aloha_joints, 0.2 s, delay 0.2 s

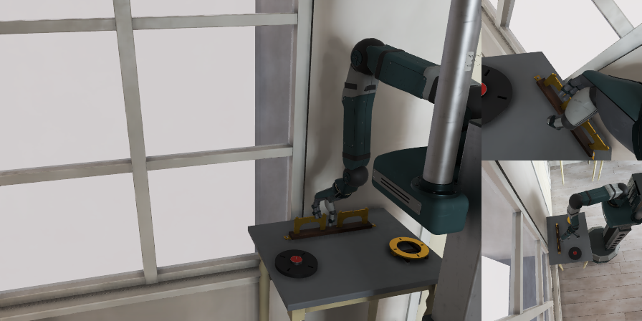R joints -16 71 114 -42 -1, 494 136 109, 1 -1 -100, 96 29 0, 48, tips 15 15 124, 21 78 125, 4 79 126. Torso joints 874. Camera -709 718 863, 90 -22 -38, -24 -97 -1
[-0.272, 1.235, 1.990, -0.732, -0.025, 0.50, 0.015, 0.015, 0.124, 0.021, 0.078, 0.125, 0.004, 0.079, 0.126, 0.874]

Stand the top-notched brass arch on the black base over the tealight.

[-0.080, 1.218, 1.906, -0.624, -0.031, 0.50, 0.016, 0.015, 0.124, 0.021, 0.078, 0.125, 0.004, 0.079, 0.126, 0.874]
